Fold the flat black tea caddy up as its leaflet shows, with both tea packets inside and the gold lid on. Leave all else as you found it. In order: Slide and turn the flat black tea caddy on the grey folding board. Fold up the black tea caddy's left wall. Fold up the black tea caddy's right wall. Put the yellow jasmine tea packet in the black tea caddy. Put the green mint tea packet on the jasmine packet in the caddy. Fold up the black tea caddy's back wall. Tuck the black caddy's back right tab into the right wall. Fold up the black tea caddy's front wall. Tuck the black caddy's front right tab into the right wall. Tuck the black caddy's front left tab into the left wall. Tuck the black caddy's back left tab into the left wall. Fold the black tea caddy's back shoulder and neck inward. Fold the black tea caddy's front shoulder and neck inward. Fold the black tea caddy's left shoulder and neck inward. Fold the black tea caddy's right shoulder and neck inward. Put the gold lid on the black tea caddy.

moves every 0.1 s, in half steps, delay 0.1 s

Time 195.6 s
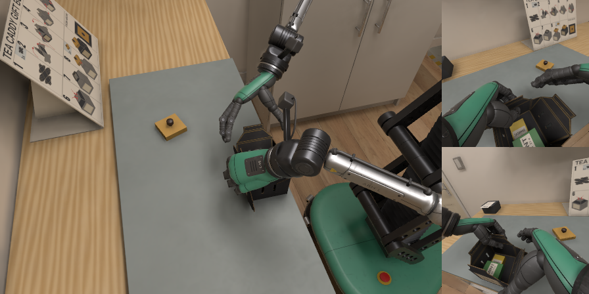C550 R520658387515571431402500479096t515481619i521613620m504614621r488614618l472609599e577610497 L514663371504587549599490510000t516452621i521439624m503440625r487440622l472441609e615627316

R508540461i500494503
R504524476t500504502i500497502m500499500r500496502
R502510490t500507502i500497501m500499500
Rt500502501i500499501m500499501
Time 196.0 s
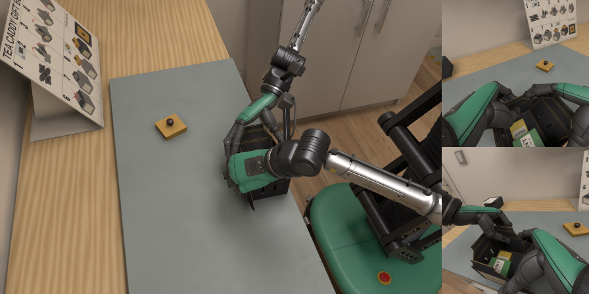C550 R521665380515571431402500478096t515485622i521609623m504610623r488609620l472606601e577614492 L514663371504587549599490510000t516452620i521439624m503440625r487441622l472441609e614627316

Rt500503501i500497501m500498501r500495501l500499501
Rt500503501i500497501m500498501
Rt500506502i500495502m500497501r500495501 L500506500
hold
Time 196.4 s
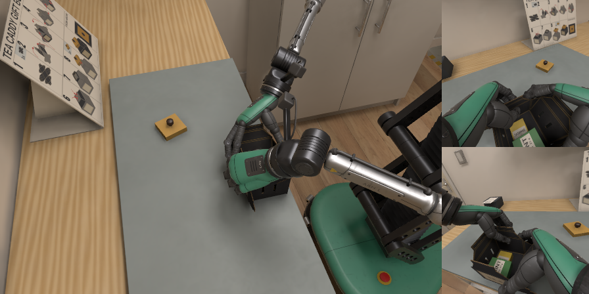C550 R521665380515571431402500478096t515489623i521606624m504608624r488604621l472605602e577615492 L514663371504587549599490510000t516452620i521439624m503440625r487441622l472441609e615627316

Rt500505501i500495502m500498501 L500504500
Rt500510503i500489504m500493501r500494500 Lt500489495r500501500
Rt499511502
Rt499511503i499489503m500494500
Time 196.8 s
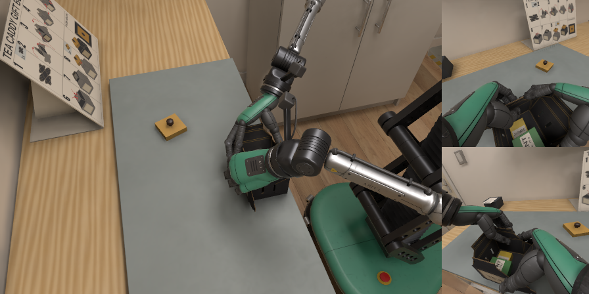C550 R521665381515571431402500478096t516492624i521604625m504602626r488600622l472605602e577614492 L514663371504587549599490510000t516453621i521440624m504441625r487441622l472441609e615627316

Rt499513503
Rt499514503i499490503m500498500r500498500
Rt500517503
R499504498
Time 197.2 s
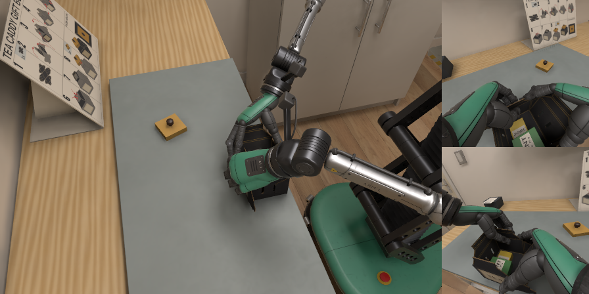C550 R521665381515571431402500478096t515491624i521605624m504599626r488599621l472605602e577614492 L514663371504587549599490510000t516453621i521440624m504441625r487441622l472441609e615627316

R499506498i499487503
hold
R499506498m500497500r500496501
hold
hold
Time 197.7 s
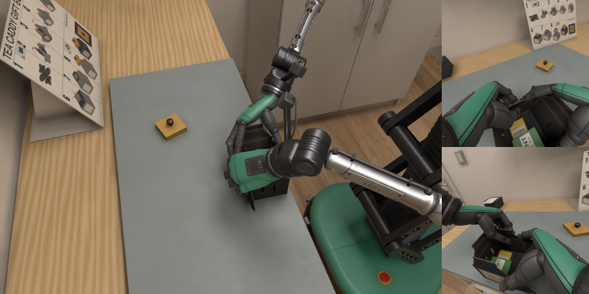C550 R521665381515571431402499478092t516494625i521602625m504599626r488598622l472605602e577615492 L514663371504587549599490510000t516453621i521439625m504440625r487441622l472441609e615627316

Lt501493497i500502500m501503500r500501500
R499508498 Lt500498499i500501500m500501500r500501500
Lt500501500i500499500m500499500r500499500l500499500
Lt500501500i500498500r500498500l500498500
Rt498515502i500492502 Lt500502500i500497500m500498500r500497500l500497500
Lt500502500i500497500m500497500r500497500l500497500
Lt500504500i500497500m500496500r500496500l500496500
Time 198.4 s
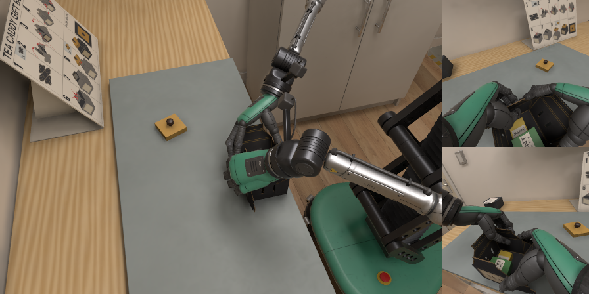C550 R521665380514571431402499478091t516495625i521602625m504599625r488598622l472605602e577615492 L514663371504587549599490510003t516456621i521437624m504438625r487438622l472438609e614628316

Lt500503500i500497500
Li500497500m500499500
hold
R500508500 L498490492i500498500
L497458475
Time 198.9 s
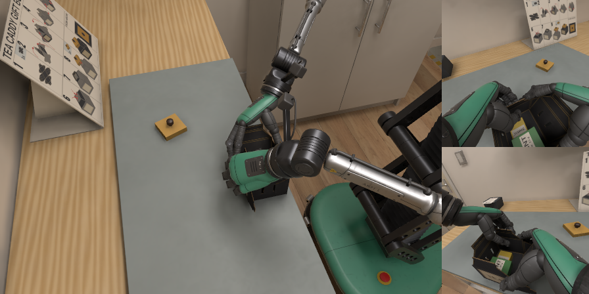C550 R521665380514571431402499478090t515495625i522602625m504599625r488598622l472605602e577615492 L514663371504587549599489510009t516458621i521434624m504436625r487435622l472435609e614627316

L496430455t500502501r500499500l500499500
Rt498512502i499492502 L499420443t500508502i500500501r500498500l500496500
L504434431t500508502i500502501
L513464416t500506501i500504500
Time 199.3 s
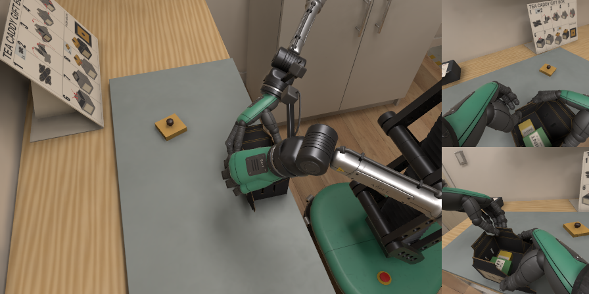C550 R521665380514571431402499478091t515495625i522602625m504599625r488598622l472605602e577615492 L514650362504587549599490510015t516464623i521433625m504436625r487434622l472433609e615623309

L521498412504496503500t499507501i500501500r501501499l501500500
L527528418511482508500t500504501i500501500
L528546435518472514500t500503501
L524550457519470515500
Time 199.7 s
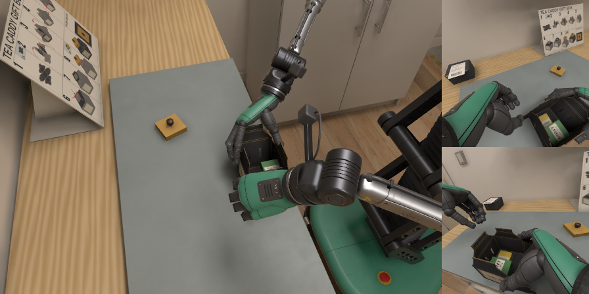C550 R521665380515571431402499478091t515494625i522602625m504599625r488598622l472605602e577615492 L518651346496585553598493518021t515471624i521435625m504436625r488435621l473432609e627625302

L517544476516474514500
L510530488512480510500
L505520493507486505500
L503512496504492503500
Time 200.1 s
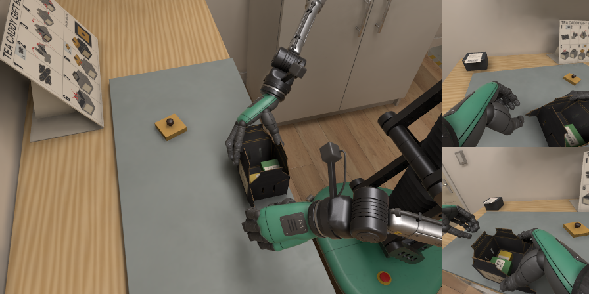C550 R521665380515571431402499478091t515495625i522602625m504599625r488598622l472605602e577615492 L521658341480578560594499534021t515472624i521436625m504436625r488435621l473432609e637630302

hold
hold
hold
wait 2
L497502499
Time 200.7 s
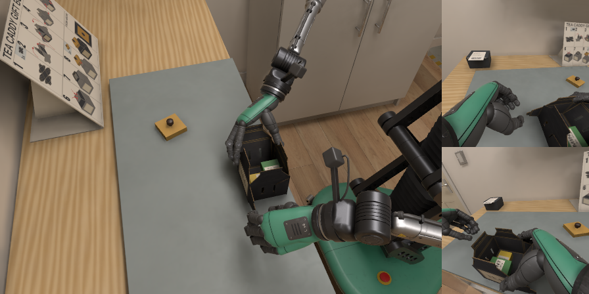C550 R521665380515571431402499478091t515495625i522602625m504599625r488598622l472605602e577615492 L521659341478577560593499536021t515472624i521436625m504436625r488435621l473432609e638630302

hold
Rt498512502i499493502m500497501r500496501
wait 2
L494522519501498502500t500499500l500501500
L489542537501494502500t500495500i500504500m500504500r500504500l500505500
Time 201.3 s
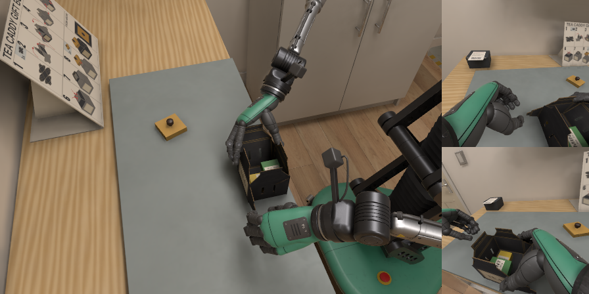C550 R521665380514571431402499478092t515494625i522603625m505599626r488598622l472605602e577615492 L521660341478577560593499536021t515471624i521436625m504436625r488435621l473432609e638631303

L490548543501484502500
L493534532500476500500t500495500i500504500m500504500r500504500l500505500
L497520517500482500500t500496500i500504500m500504500r500504500l500505500
Lt500496500i500504500m500504500r500504500l500505500
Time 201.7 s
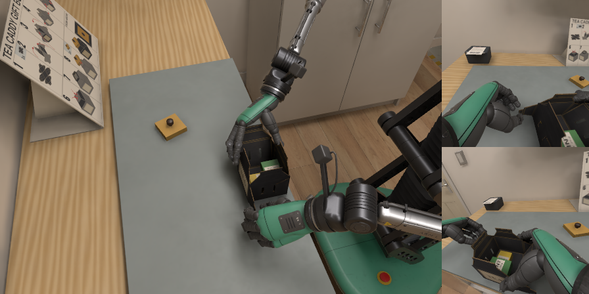C550 R521665380514571431402499478092t515494625i522603625m505599626r488598622l472605602e577615492 L519668348470576557589500546012t515466624i521440625m504440625r488439621l473438609e638637312

Lt500496500i500504500m500504500r500504500l500505500
Lt500496500i500504500m500505500r500504500l500505500
Lt500496500i500504500m500505500r500504500l500505500
Lt500495500i500505500m500505500r500504500
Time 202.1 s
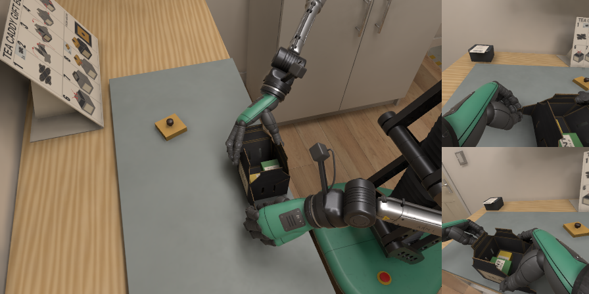C550 R521665380514571431402499478092t515494625i522603625m505599626r488598622l472605602e577615492 L519668348469576557588500547002t515462624i521445625m504445625r488444621l472444609e638637312

Lt500499500i500501500m501500500r500504500
Lt500493497i500503498m501501499r500505500l500503500
Lt501487495i500506497m500502499
L498500501500496500500t502484493i500509496m500503498
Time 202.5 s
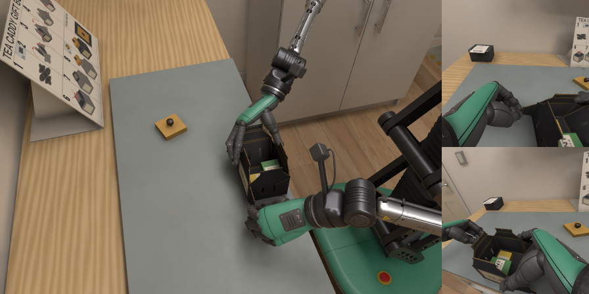C550 R521665380514571431402499478092t515494625i522603625m505599626r488598622l472605602e577615492 L519668348470576557588500547000t515458624i521446625m504448625r488449622l472448609e638637312

L489500501500486500500t502487495
L480500501500478500500i499510496m500502499r500501500
L477500507500472500500
L476500514500470500500e484520550
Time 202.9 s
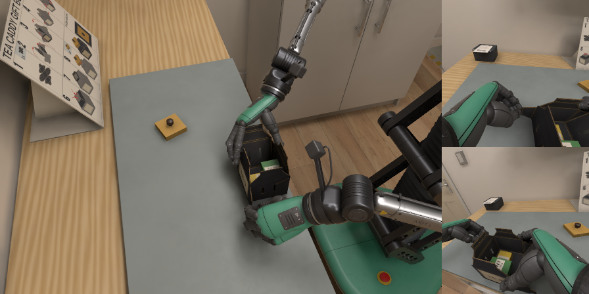C550 R521665380514571431402499478092t515494625i522603625m505599626r488598622l472605602e577615492 L516668348464576554583500556000t515456623i522446625m504449624r488451622l472449609e637640319

L479500521500470500500i499511496
L483500524498476501500t502492497i499508497
L490500520498506501500t501498499i499503499m500501500
L500502513500538500500t500501500i499500500m500499500
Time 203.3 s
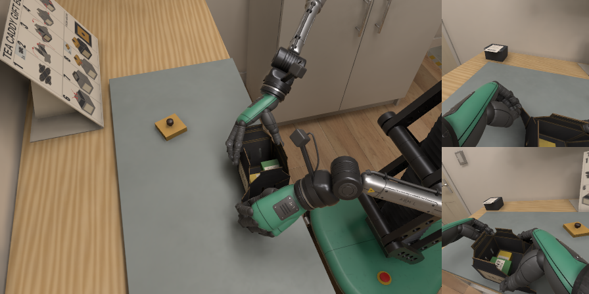C550 R521665380514571431402499478092t515494625i522603625m505599626r488598622l472605602e577615492 L512668351455576546571500570000t515455623i522445626m504449624r488452621l472449609e634642326

Rt500512502i498492502 L507502501500554500500t500502500i500500499r500498500l500499500
L513500498502554499500t499500500i500502499r500499500
L510500502502550499500t500501500i500503499m500499500r500499500
L507500510502546499500t500504500i500502498m500496500r500496500l500496500
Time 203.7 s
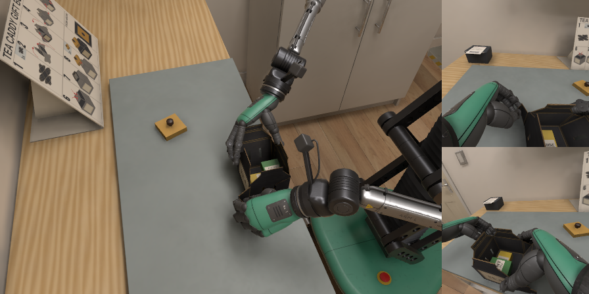C550 R521665380515571431402499478092t515494624i521603625m505598626r488598622l472605602e577615492 L513668353473576559591500542000t515457623i522439627m504448624r488450621l472449609e631635312

L504500513500544500500t500511501i500495499m500489501r500490500l500486500
L504500513500542500500t500512501i499497498m500489501l500488500
L504498507500528500500i498500497r500489500
Lt500505500l500495500
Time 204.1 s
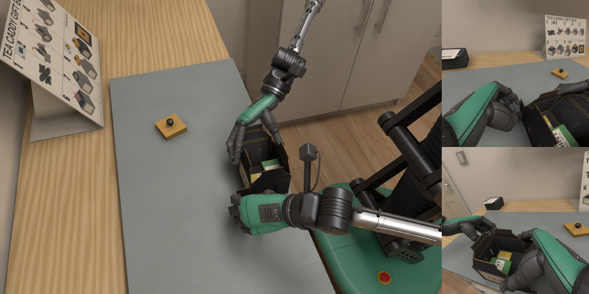C550 R521665380515571431403499478091t515494624i521603625m505598626r488598622l472605602e577615492 L515668355491576564599500514018t515467624i522431626m504438625r488441621l472437609e626630308

Lt500502501i499505498
Lt500505500i500503498m500496500r500495500l500494500
L493500495i500503499r500495500
Rt501512503m499498500r500497501 L484500490500498500500t500504500m500496500
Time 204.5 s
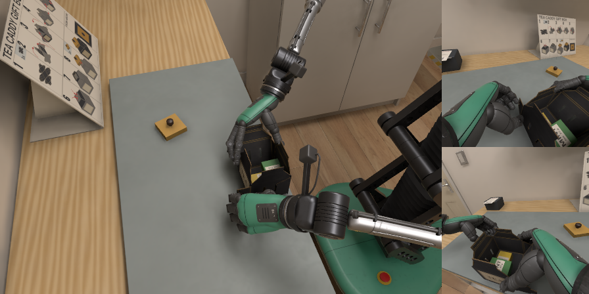C550 R521665380515571431403499478091t515494624i521603625m505598626r488598622l472605602e577615492 L515668355492577564599500512025t515472624i520429624m504434625r488434621l472432609e626630308

L479500488500496500500
L481500489500494500500t500500501i501499501m500501500r500501500l500501500
Ri499494502r499499500 L496500493500494500500t500499500i501501501
L513500496500494500500t500497500m500503500r500503500l500502500
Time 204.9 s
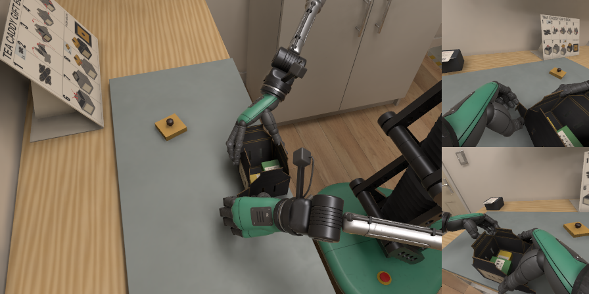C550 R521665380515571431402499478096t516491624i521603625m504599626r488598623l472605602e577615492 L511668353490576564599500515028t515474625i521431624m504432625r488432621l472430609e624629309

L522502494i500503501
L521502492500496500500t500497499i500499500m500501500r500502500l500502500
Rt498515503i499490503r500498500 L521500492t501491498i500502499m500502499
L524500495t501485496i500506498m500504499
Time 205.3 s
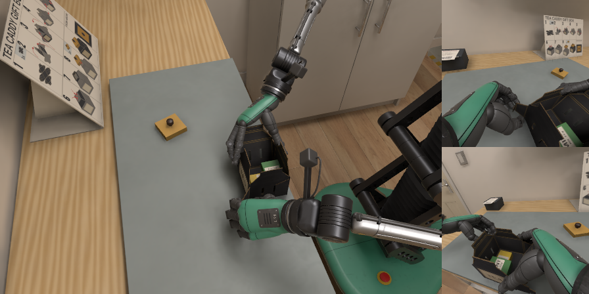C550 R521665380515571431402499478096t517491624i521606624m504599626r487599622l472605602e577615492 L515668352488576563598500518022t515471624i521433625m504434625r488434621l472432609e629630307

L527500496500506500500t501484495i500508498m501505498r500504500l500504500
L530502497500510500500t501493498i500504499m501503499
Rt498514503r500497501 L523500498500508500500t501496499i499504499
L515500499
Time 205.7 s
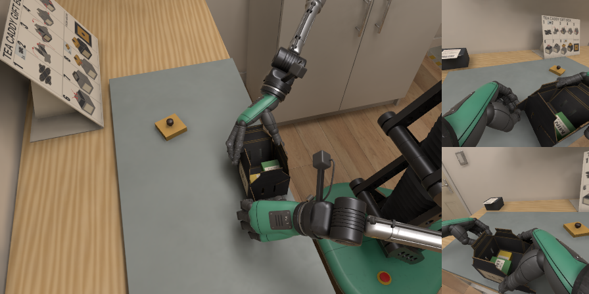C550 R521665380515571431402499478095t516492624i522606624m504599626r488599622l472605602e577615492 L521668351490577563599501515004t516457620i521437624m504439624r488438621l472436609e633630304

L510500506502490499500t500501501i500502500r500502500l501502500
Rt498515503r500499500 L510502511501476497500t499505502i500499501m500500501
L511502514499462498500t499504502i500499501
L511502514498452501500l500501500
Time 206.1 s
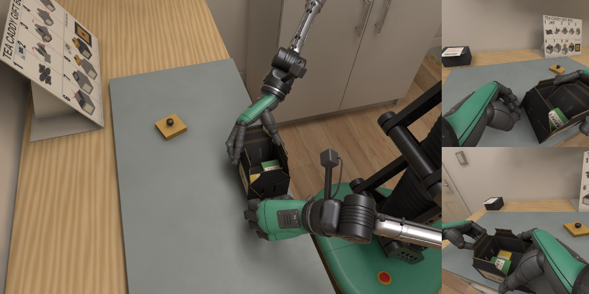C550 R521665380515571431402499478096t516491624i522605624m504599626r488599622l472605602e577615492 L523668352484576563597500525006t516459622i521438624m505439624r488440621l473438609e638633305

L510502515500444500500t500499500i500501500m500501500
Rr500497501 L507502514500442500500t500497498i500502499
L507500514500442500500t500495498i500503499m500502499
L507502514498444501500t500494498i500504499
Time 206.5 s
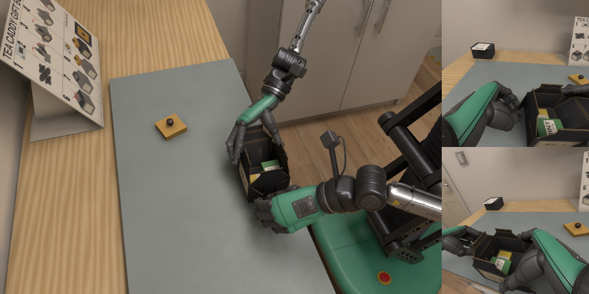C550 R521665380515571431402499478095t516492624i522605624m504599626r488599623l472605602e577615492 L525668355462576552581500559005t516459621i520438624m505439624r488440621l473439609e645643321

Rm500498501r500499500 L507502514498450501500t501495498i500504499e511528586
L505500511500458500500e500516560
L504500509500468500500t500496499i500505499m500503500r500502500l500502500e493506532
L501500506500478500500t500499500i500503499m500502500e491502518
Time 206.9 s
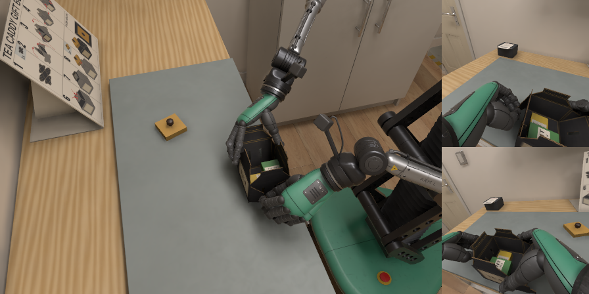C550 R521665380515571431402499478095t515492624i522605624m504599627r488599622l472605602e577615492 L525668356447576537557500582000t516455620i521440624m505440624r488440621l473439609e646647334

L500500504500488500500t499501501i500502500
Lt500500501r500502500l500501500
Lt500499500
L499500498499500498500t500498499i500502499l500501500
